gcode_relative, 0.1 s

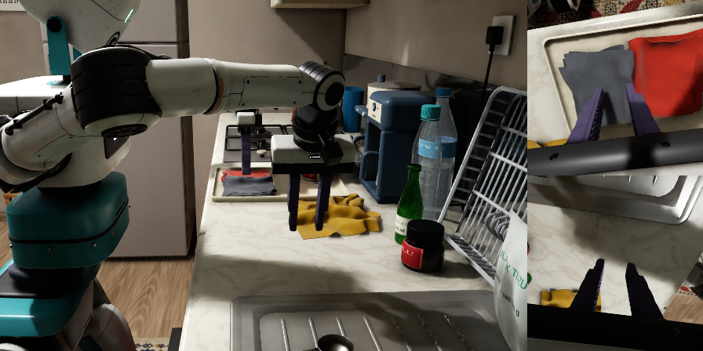R 506 -189 122, 0 31 -95, -100 0 0, 34. L 410 358 63, 0 -3 -100, 0 100 -3, 35. Base. Camera 389 -973 446, 5 96 -29, 100 -5 0

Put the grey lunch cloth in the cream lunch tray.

T2 G91 G1 X-3.1 Y-3.4 Z1.8 A0.3 B-0.1 C0.0 S58.5
